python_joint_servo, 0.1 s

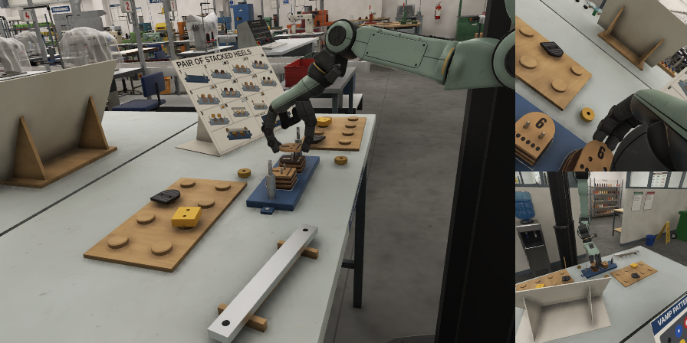R joints 80 -14 114 18 -68 -29, 222 -363 76, 0 0 -100, 62 -79 0, 49, tips 20 23 148, 31 91 150, 8 91 149, -14 52 67. Torso joints 830. Base. Camera 748 337 368, -48 -79 -38, -84 54 -7
arm.servo_j([1.390, -0.237, 1.996, 0.306, -1.189, -0.514])
arm.gripper.move(0.049)
arm.move_thumb(0.020, 0.023, 0.148)
arm.move_index(0.031, 0.091, 0.150)
arm.move_middle(0.008, 0.091, 0.149)
arm.move_ring(-0.014, 0.052, 0.067)
torso.move(0.830)
base.move(0.000, 0.000, 0.000)

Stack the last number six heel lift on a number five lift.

arm.servo_j([1.392, -0.239, 1.984, 0.309, -1.176, -0.520])
arm.gripper.move(0.035)
arm.move_thumb(0.021, 0.037, 0.146)
arm.move_index(0.030, 0.083, 0.149)
arm.move_middle(0.008, 0.084, 0.148)
arm.move_ring(-0.014, 0.052, 0.068)
base.move(0.000, 0.000, 0.001)
